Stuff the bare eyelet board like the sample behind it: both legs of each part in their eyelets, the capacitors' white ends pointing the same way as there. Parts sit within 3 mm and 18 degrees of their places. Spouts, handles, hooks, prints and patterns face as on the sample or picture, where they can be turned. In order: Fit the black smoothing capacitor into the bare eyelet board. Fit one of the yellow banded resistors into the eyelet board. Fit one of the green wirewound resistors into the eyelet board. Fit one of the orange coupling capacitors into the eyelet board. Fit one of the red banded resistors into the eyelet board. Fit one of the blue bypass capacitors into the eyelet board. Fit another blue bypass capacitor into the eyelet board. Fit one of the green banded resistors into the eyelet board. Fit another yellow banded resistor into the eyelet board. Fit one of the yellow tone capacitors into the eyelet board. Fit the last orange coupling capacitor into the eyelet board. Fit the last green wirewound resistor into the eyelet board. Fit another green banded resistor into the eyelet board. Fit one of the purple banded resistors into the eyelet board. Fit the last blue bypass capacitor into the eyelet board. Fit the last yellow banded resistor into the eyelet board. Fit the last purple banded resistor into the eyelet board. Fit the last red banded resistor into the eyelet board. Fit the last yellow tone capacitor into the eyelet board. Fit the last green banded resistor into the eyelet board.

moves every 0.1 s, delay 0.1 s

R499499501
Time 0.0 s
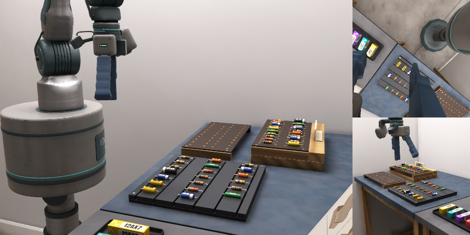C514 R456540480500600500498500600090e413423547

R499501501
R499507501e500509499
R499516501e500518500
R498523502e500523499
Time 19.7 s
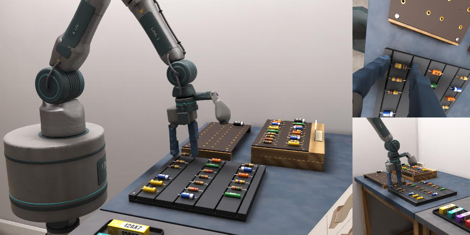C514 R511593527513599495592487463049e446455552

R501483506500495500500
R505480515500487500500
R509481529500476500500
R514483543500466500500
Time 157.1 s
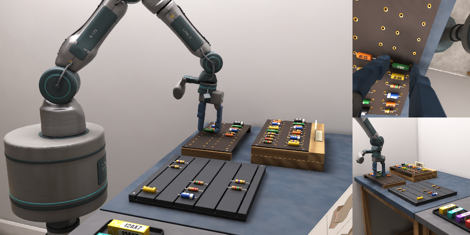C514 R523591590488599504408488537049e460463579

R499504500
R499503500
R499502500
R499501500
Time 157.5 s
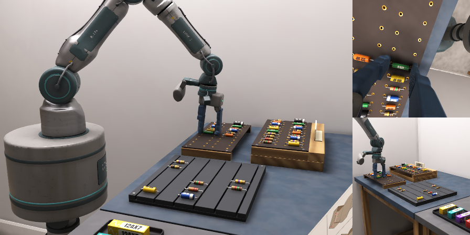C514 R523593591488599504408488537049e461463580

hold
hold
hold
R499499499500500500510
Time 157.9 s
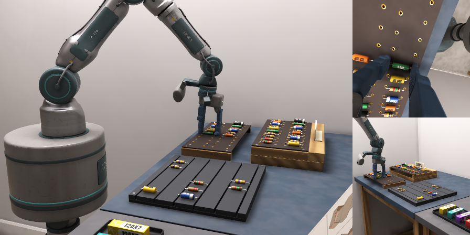C514 R523594591488599504408488537049e461463580

R499499499500500500507
hold
hold
R499494499
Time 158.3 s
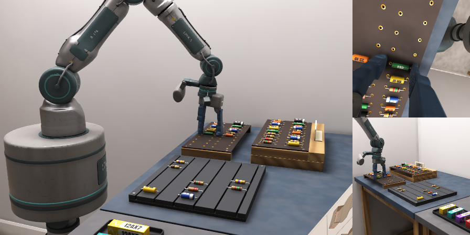C514 R522594590488599504408487537057e461463580

R499485498
R500478487
R500477471
R501481456500500500504
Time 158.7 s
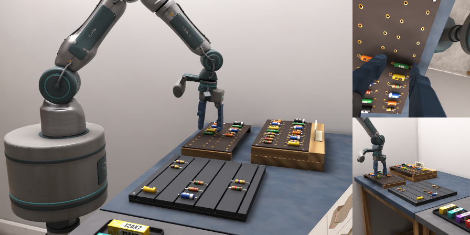C514 R523587585489599504408488537057e457460576

R502485448
R502489445
R502492444
R501494443
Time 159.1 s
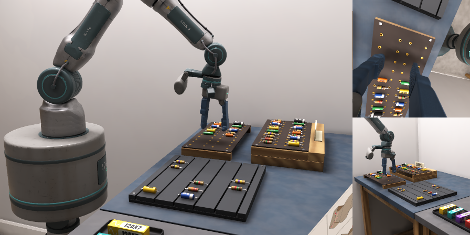C514 R524582565489599505408487537061e456459569

R501495443
R501496443
R502497444
R502498444
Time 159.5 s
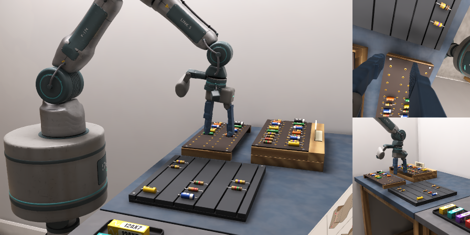C514 R525580538488599505408487537061e457461555

R502500444
R502500444
R502501444
R502502444499499500500
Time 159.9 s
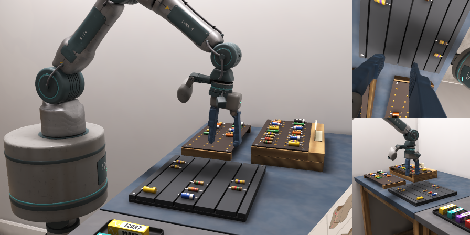C514 R526581513488599505408487537061e459467544

R502503444
R502504445
R502506445
R501509448
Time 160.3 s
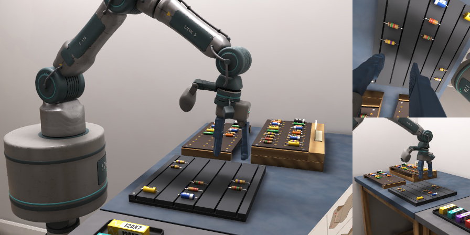C514 R527583489488599505408487536061e463476531

R501512453
R501514464
R501514478
R500510490
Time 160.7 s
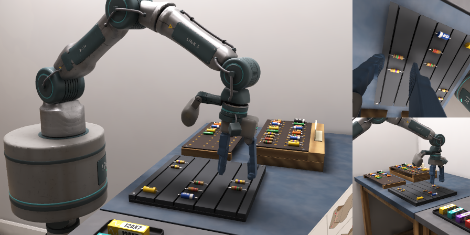C514 R528589473488599505408487536061e465486522

hold
R499499500
R499499501500500500500
hold
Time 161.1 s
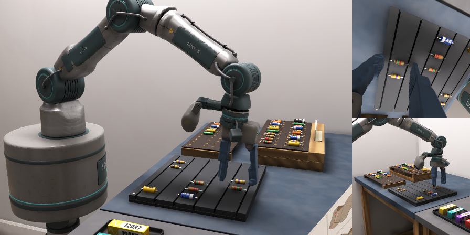C514 R528591472488599505408487536061e466487521

hold
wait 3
R499498503
hold
hold
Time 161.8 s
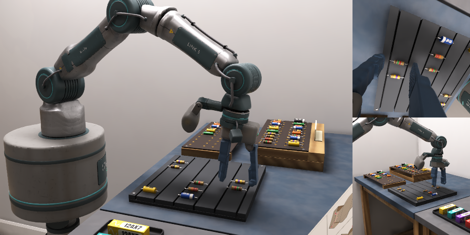C514 R528591472488599505408487536061e466486521

hold
R499504501
R498510501
R498512501
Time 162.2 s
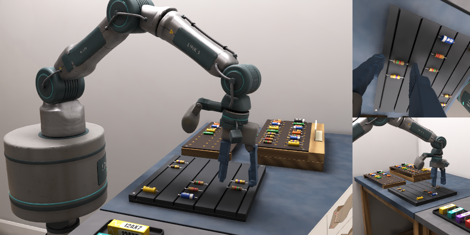C514 R528593472488599505408487536061e466487521

R499510500
R499506501
R499503501
hold
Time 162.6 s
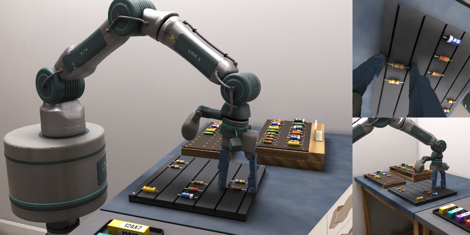C514 R528596472488599505408487537061e467489520

hold
R499501501500500501491
hold
hold
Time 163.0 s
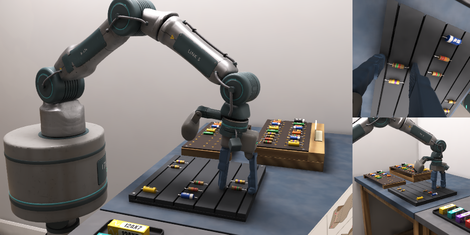C514 R528596472488599504408488537057e467489520

hold
hold
R498501501
R499501501501500501491
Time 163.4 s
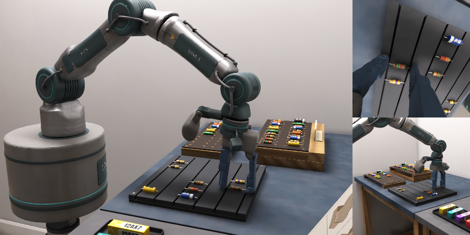C514 R528596472489599504408488537052e467489520

hold
hold
hold
hold
